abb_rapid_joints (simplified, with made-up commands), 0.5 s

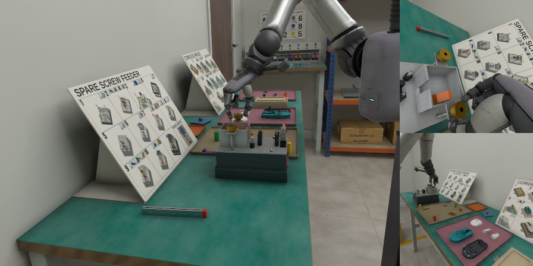R joints 155 24 30 126 -91 -29 75, 457 -48 144, -1 0 -100, 97 26 -1, 19, tips 12 18 104, 13 61 105, 5 36 62, -9 34 55. Torso joints 689. Base. Camera 614 802 369, -6 -95 -30, -99 8 -6
MoveAbsJ [155.0,24.1,30.3,125.6,-90.6,-29.2,74.7], v10, fine, tool0;
g_MoveTo 18.7;
Set_thumb [12.4,17.5,104.1];
Set_index [12.8,61.3,105.1];
Set_middle [5.2,36.5,62.3];
Set_ring [-8.6,34.1,55.3];
Set_torso [688.8];
Set_base [0.0,0.0,0.0];

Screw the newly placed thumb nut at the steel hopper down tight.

MoveAbsJ [129.2,48.7,53.8,112.0,-54.9,-41.6,-22.5], v300, fine, tool0;
g_MoveTo 18.5;
Set_thumb [13.1,17.7,104.2];
Set_index [12.8,61.1,104.8];
Set_middle [5.1,36.6,62.5];
Set_ring [-8.6,34.1,55.4];
